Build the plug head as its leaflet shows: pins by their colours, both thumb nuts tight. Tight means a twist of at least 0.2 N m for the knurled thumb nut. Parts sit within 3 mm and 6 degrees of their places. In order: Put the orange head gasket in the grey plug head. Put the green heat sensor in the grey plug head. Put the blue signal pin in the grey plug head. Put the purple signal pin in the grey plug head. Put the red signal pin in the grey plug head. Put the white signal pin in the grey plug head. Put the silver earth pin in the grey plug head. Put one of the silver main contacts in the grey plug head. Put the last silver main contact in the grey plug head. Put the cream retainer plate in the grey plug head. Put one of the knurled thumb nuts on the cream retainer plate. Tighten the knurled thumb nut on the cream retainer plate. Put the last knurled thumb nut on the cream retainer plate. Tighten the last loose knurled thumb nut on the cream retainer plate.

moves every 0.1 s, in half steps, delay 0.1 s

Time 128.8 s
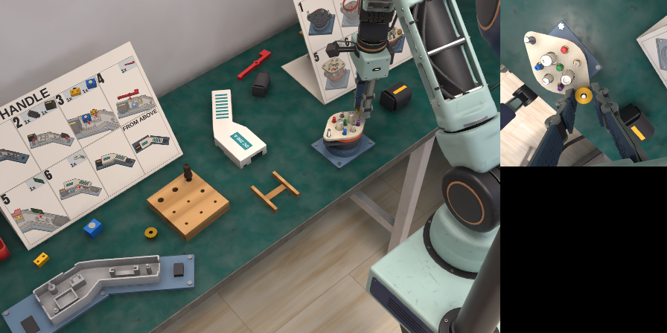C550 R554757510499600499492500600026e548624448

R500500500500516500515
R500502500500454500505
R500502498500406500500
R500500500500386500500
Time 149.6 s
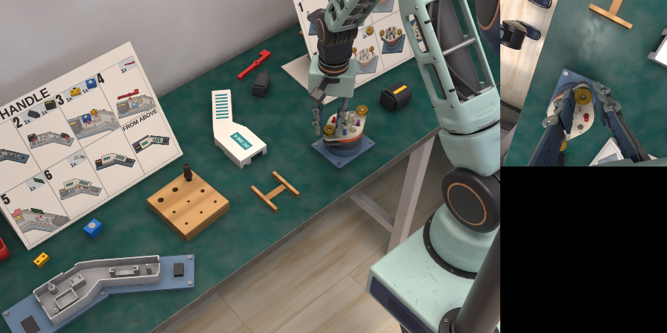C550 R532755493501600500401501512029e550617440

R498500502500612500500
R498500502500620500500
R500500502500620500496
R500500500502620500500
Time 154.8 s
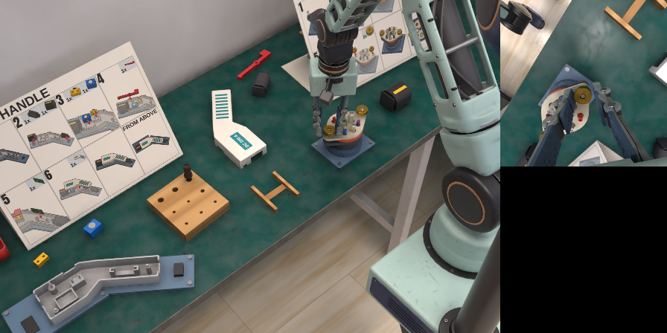C550 R532756493500600500400500499031e550617440

R500500500500596500500
R496500498500616500500
R498500498500618500500
R498500498500620500497
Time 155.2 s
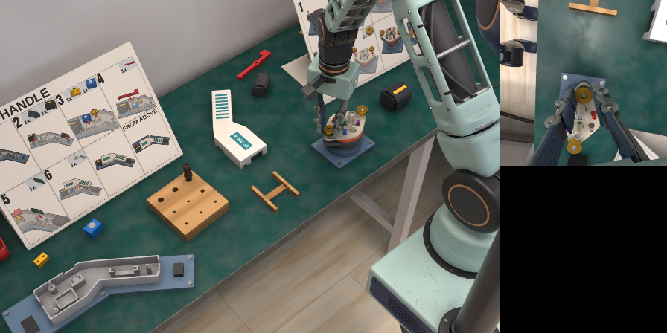C550 R533756493501600500417500555026e545617438

R498500498500620500500
R498500498500620500500
R498500498500602500505
R498500496500518500500
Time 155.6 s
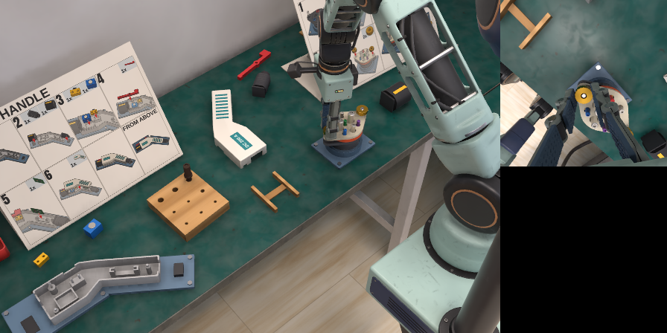C550 R533756493500600500492500600026e537620434

R500500498500428500500
R502500500500390500500
R500498500500382500500
R498498500500382500500
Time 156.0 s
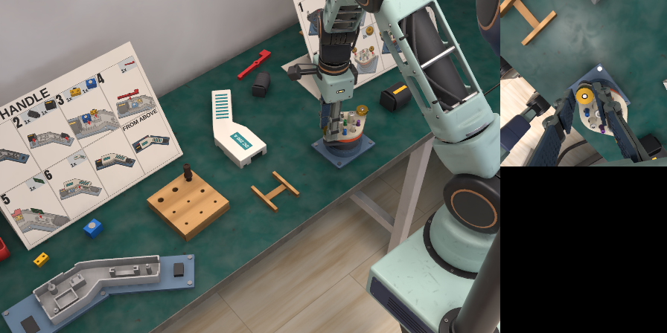C550 R533756493500600500464500593031e539619435

R500500500500382500500
R500500500500382500500
R500500500500400500493
R500500500500480500500
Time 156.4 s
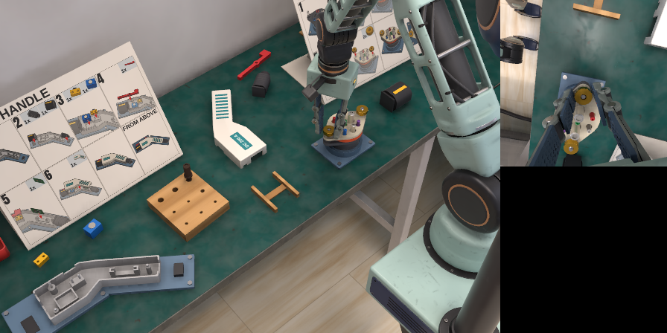C550 R532756493501600500405500530031e547617439

R500500500500570500500
R498500500500612502500
R498500500500620502500
R498500500500622500496
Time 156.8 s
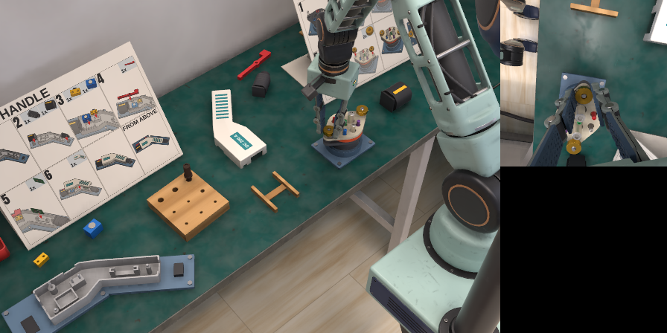C550 R532756493500600500416500554026e545617438

R498500498500620500500
R500500498500618500500
R500500498500602500515
R500500496500518498504
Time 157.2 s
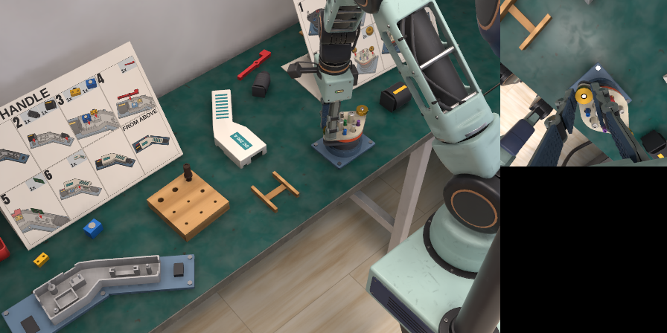C550 R533756493500600500481500598026e537620434

R500500496500430498500
R502500502500390500500
R502500502500380500500
R500500500500380500500
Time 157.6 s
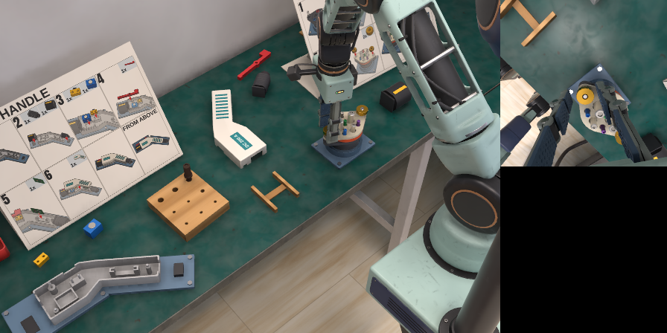C550 R533756493500600500464500593041e539619435

R500500500500382500500
R500500500498380500500
R500500500498400500492
R498500500500482500500
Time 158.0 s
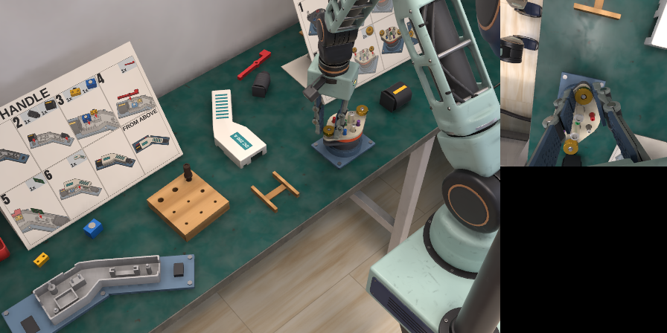C550 R532756493500600500404500529030e548617439

R496498502502572500500
R498498502500612500500
R498498502500622500496
R500498500500622500500
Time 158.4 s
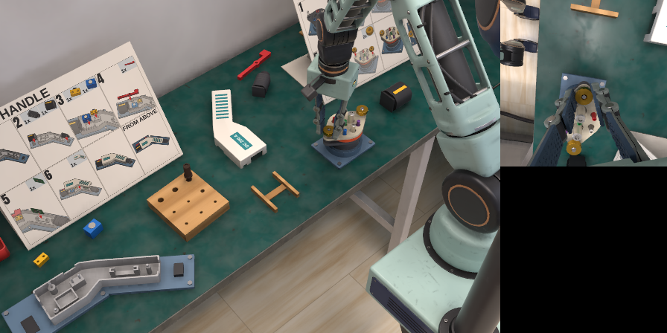C550 R532756493500600499416501554027e545618438

R500498500502618500500
R502500498502618498500
R502500498500602498514
R502500498500520500504
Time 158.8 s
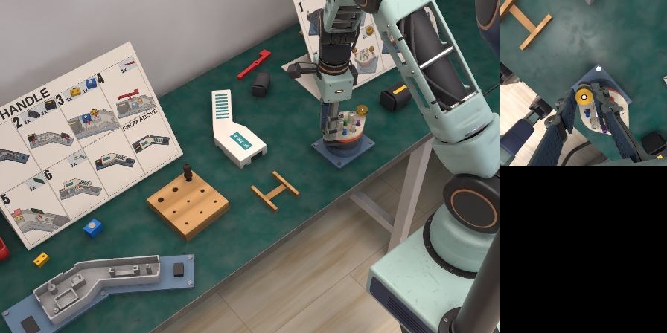C550 R532756493499600500480500598026e537620434

R502500496500430500500
R502500500500388498500
R500500500500380498500
R500500500500382500500
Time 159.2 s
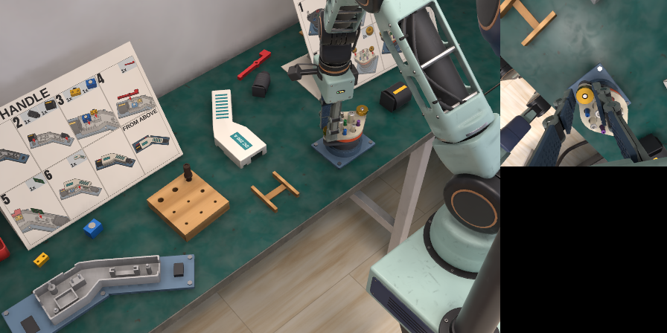C550 R533756493500600500464500593031e539619435

R502500500500380502500
R500500500500380500500
R500500500500400500493
R498500500500482500500
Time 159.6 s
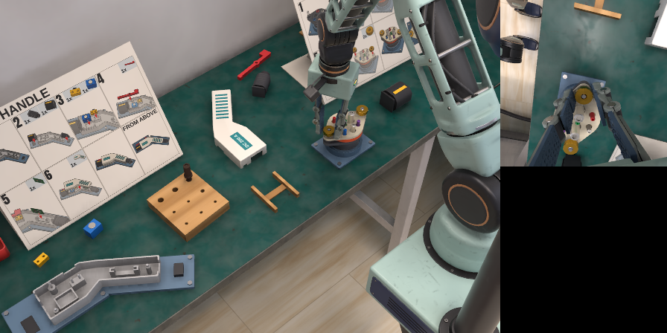C550 R532756493500600500404500529031e547617439

R500500500500572500500
R498500500500612500500
R498500500500620500500
R500500500500620500496e468506484
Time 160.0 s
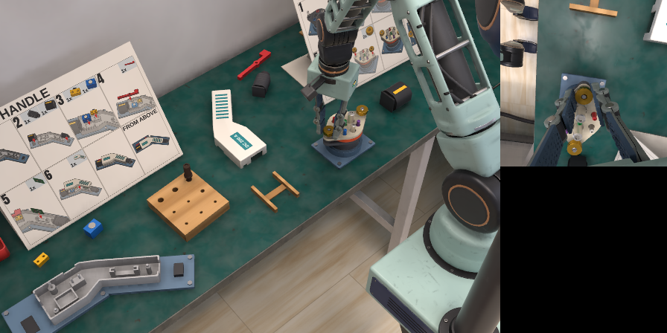C550 R532756493500600500417500555027e545618438

R500498500500620500500
R500498498500618500500
R500498498500602500514
R500498498500518498504
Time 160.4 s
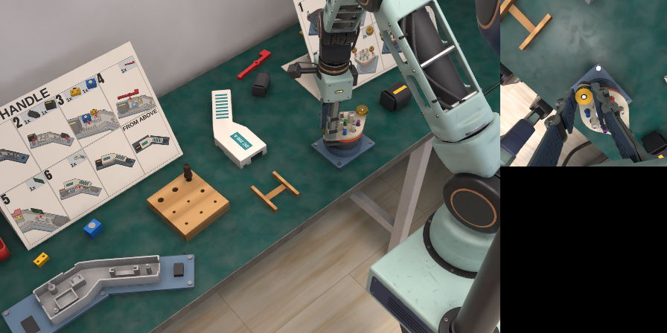C550 R533756493500600500492500600026e537620435

R502500498500430498500
R502500502500390500500
R500500502500382500500
R498500500500380500500
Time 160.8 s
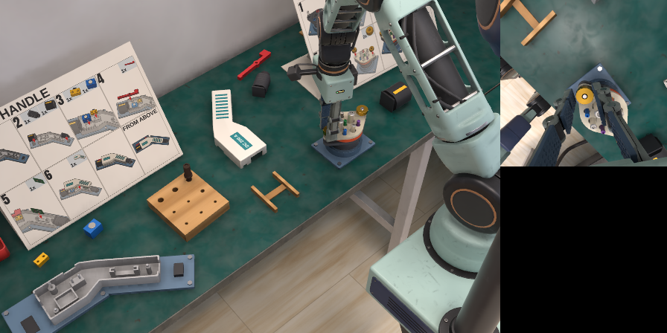C550 R533756493500600500464501593031e540619436

R498500500500380500500
R502498500500382502500
R502500500500398502493
R500500500500482500500
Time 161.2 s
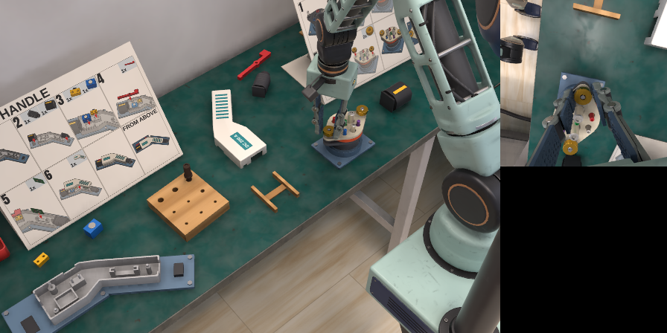C550 R532756493500600500404500530031e548617440

R498500498500570500500
R496500498500612500500
R498502498500620500500
R498502500500620500496
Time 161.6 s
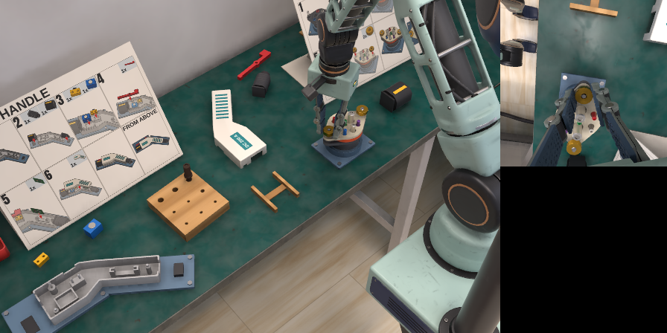C550 R533756493500600500416500555026e546617438

R500500500500622500500
R502500500500620500500
R502500498500602500514
R502500496500518498505
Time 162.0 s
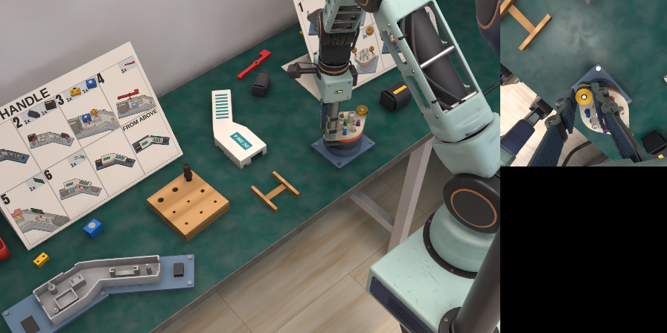C550 R532756493500600500492500600026e537620435

R502500498500430498500
R500500502500388500500
R500500500500382500500
R500500500500382500500
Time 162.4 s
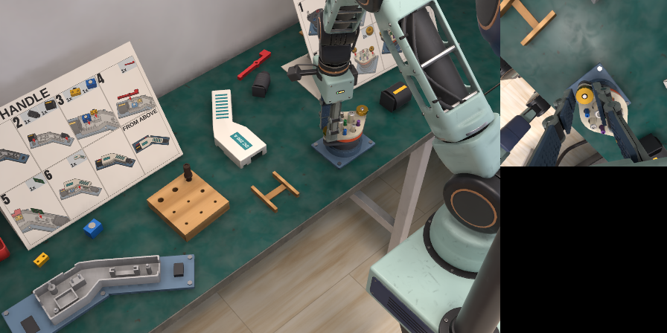C550 R533756493500600500464500593031e540619436

R500500500500382500500
R500500502500382500500
R500500500500388500500
R500500500498432500500
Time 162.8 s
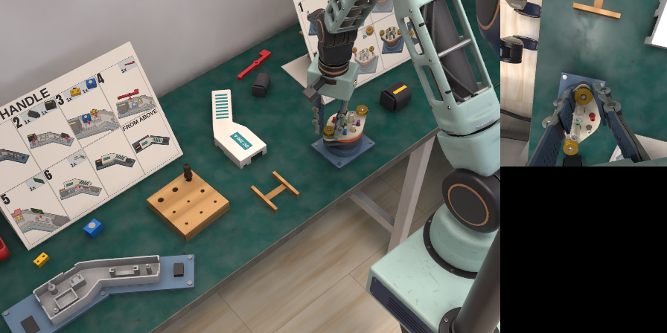C550 R532756493500600500405500530031e548617440

R500498500498476500500
hold
hold
R500502500500552500493
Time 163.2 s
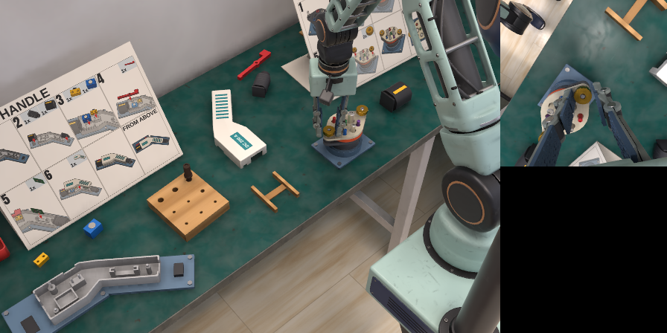C550 R532756493500600500400500499031e551617441

R498502500500602500500
R498500500500618500500
R498500500502618500500
R498500500502618500500
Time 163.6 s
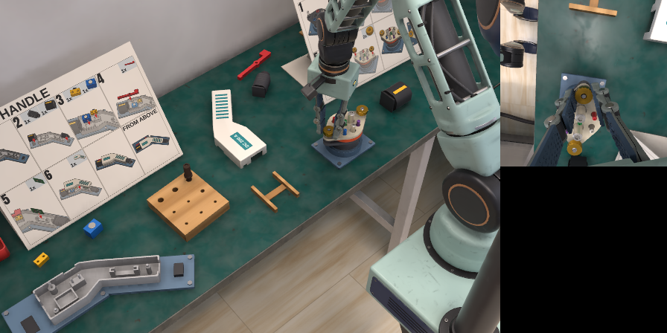C550 R533756493500600499417501556027e545618439

R498500498500618500496
R498500498500620500500
R498500498500602500514
R498500498500518500504
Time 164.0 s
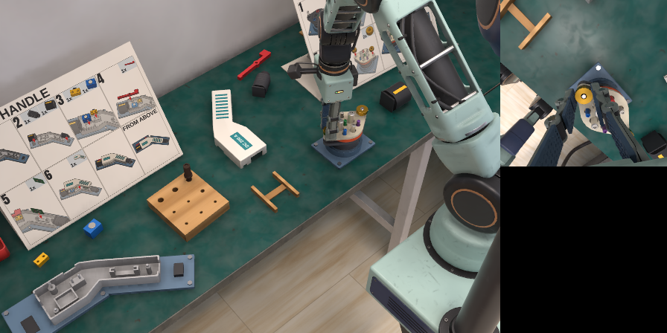C550 R533756493500600500492500600026e537620435

R502500498500430500500
R504500500500390500500
R500500500500382500500
R498498500500380500500
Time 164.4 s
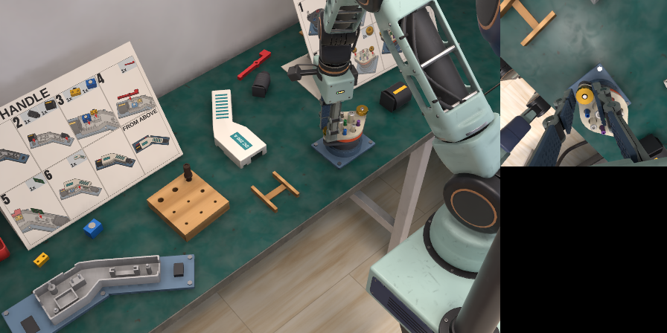C550 R533756493500600500464500593030e540619436

R500498500500382500500
R502500500500382500500
R502502500500398500493
R500500500500480500500
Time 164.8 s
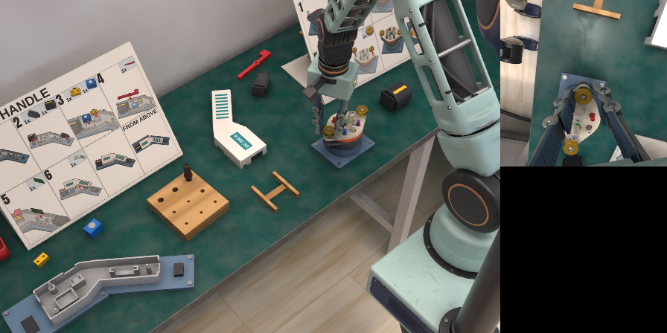C550 R532756493500600500405500530030e548617440

R500500500500572500500
R498500500500612500500
R498500500500620500500
R498500498500622500496
